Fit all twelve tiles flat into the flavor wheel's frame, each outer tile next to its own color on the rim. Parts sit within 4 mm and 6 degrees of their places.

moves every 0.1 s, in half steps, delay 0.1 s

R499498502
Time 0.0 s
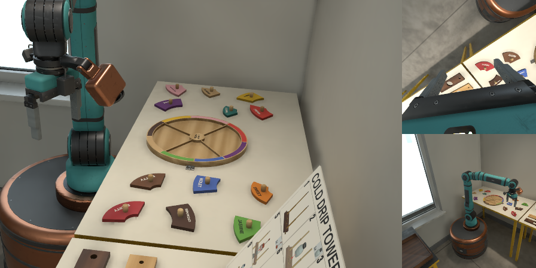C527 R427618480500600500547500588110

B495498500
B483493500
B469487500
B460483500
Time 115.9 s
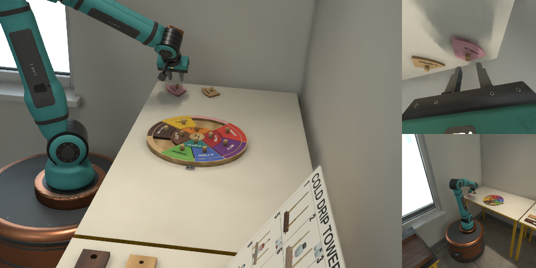C527 R485659679511577563401500517034

hold
R500508508
R501520517
R502532523
R503538526
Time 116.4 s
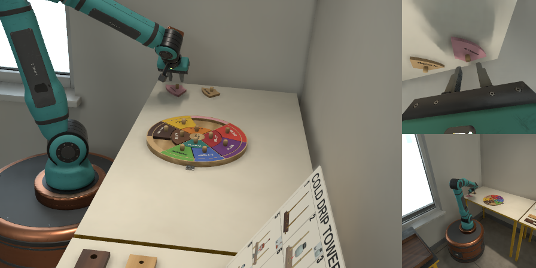C527 R485661681511577563401500517034

R503536526
R502530521502500501500
R501524517
R499516510
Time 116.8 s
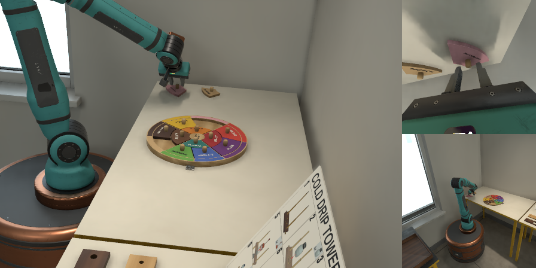C527 R486666684511576564401500517034

R498508508500500500500
R499502504
hold
R498498499500500500466
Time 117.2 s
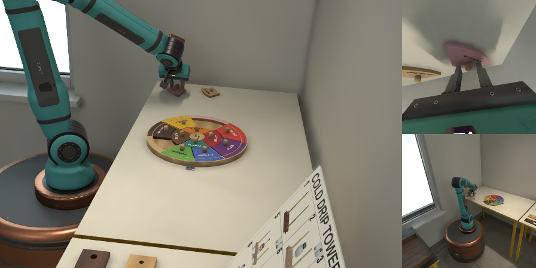C527 R486668685511576564401500517034

R498498499
hold
hold
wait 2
R498486499
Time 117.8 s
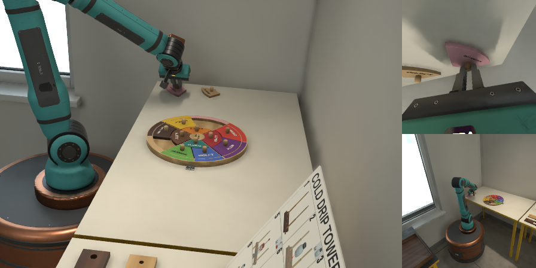C527 R486668685511576564401499517013

R498470499
R502446492500506500500
R504428485501514498500
R511426468501526498500
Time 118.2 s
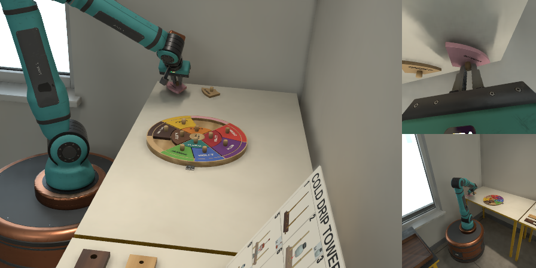C527 R486664685511576564402499518013

R515436454499538498500
R518456443499546498500
R522472438499550498500
R522486436499552498500
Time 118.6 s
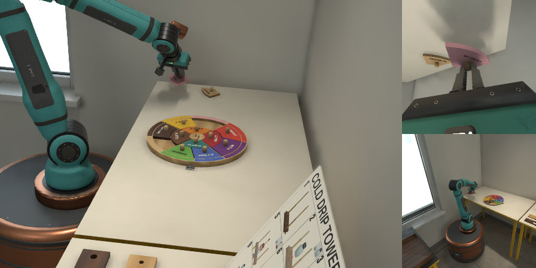C527 R489654678524576560407500537013

R523494434499554498500
R523498434499554498500
R523498434499554498500
R523498434499554498500
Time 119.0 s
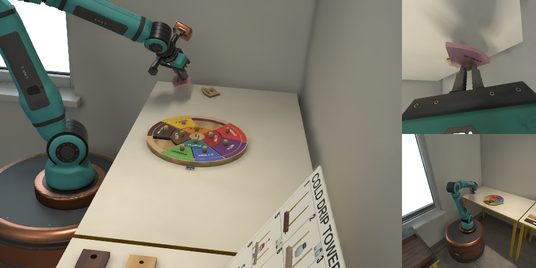C527 R493653667540576550422501562013

R523498434497554497500
R523498434497554497500
R523498434497554497500
R523498434497554497500
